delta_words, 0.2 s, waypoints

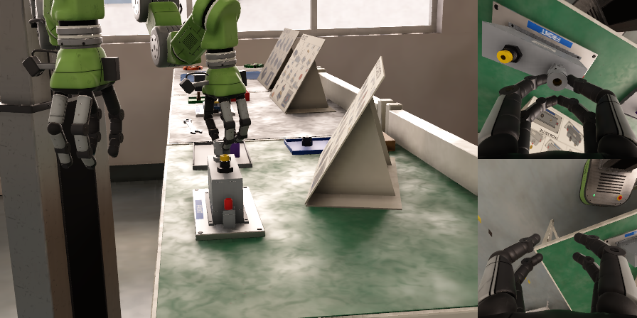R -217 205 874, 0 100 1, 26 -1 96, 52, tips 18 -34 147, 18 34 146, -18 34 147, -18 -33 146. L -27 273 1240, 6 100 3, -47 1 88, 26, tips 18 20 146, 18 -21 147, -18 -5 141, -18 6 141. Base. Camera 412, -1 24 97, 100 3 0

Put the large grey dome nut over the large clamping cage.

R right 0 close 1i500500501m500500500r500500500 L right 2 down 1 near 7 cw 27 close 15t500482493i500526490m500509496r500491496 B500500500
